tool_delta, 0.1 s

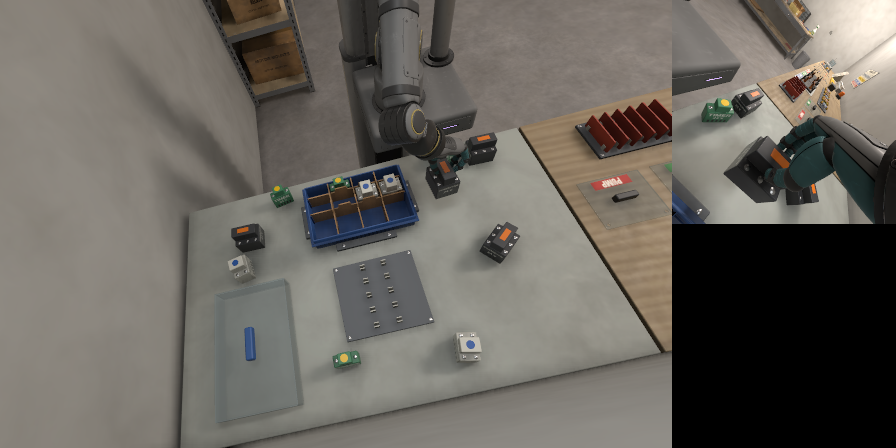R 143 613 446, 0 100 0, 97 0 25, 23, tips 13 21 104, 18 56 105, 3 57 106. Base. Camera 773, -15 87 46, 99 17 0

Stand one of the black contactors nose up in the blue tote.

R503439499501501504485t502519494i499488496m500494498 B500500500
